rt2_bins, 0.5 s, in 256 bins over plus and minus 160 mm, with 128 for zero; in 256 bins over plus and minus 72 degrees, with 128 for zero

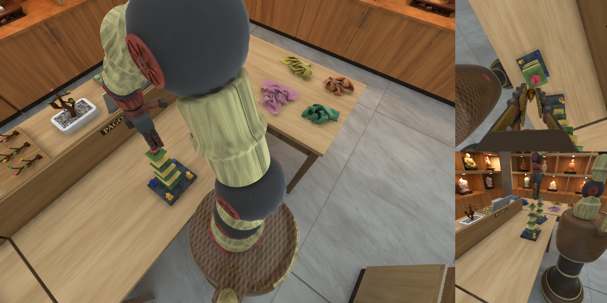R 423 -127 1182, -1 0 -100, 83 -55 -1, 18. Base. Camera 5 130 1832, 21 -45 -87, -90 -43 0

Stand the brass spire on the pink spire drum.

0 141 134 117 128 128 128 236 128 128 128
